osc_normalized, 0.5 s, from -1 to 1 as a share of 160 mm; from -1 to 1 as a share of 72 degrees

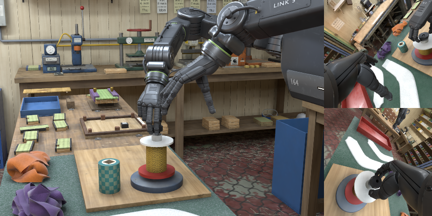R 536 -87 167, 0 -2 -100, 52 85 -1, 40, tips 13 13 104, 20 65 105, 5 65 105, -8 33 53, -18 34 48. L 535 136 266, 0 0 -100, -94 34 0, 81, tips 13 10 103, 18 -89 104, 3 -90 105, -11 -90 102, -24 -88 86. Base. Camera 852 909 459, -31 -92 -22, -95 32 0

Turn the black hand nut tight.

[0.006, 0.000, 0.001, 0.000, 0.002, 0.636, 0.30, -0.001, 0.065, -0.004, -0.007, -0.031, -0.006, 0.000, -0.033, -0.007, 0.000, 0.007, 0.006, -0.001, -0.004, 0.010, 0.001, 0.001, -0.001, 0.000, 0.000, 0.000, -1.00, 0.000, 0.000, 0.000, 0.000, 0.000, 0.000, 0.000, 0.000, 0.000, 0.000, 0.000, 0.000, 0.000, 0.000, 0.000, 0.000, 0.000, 0.000]
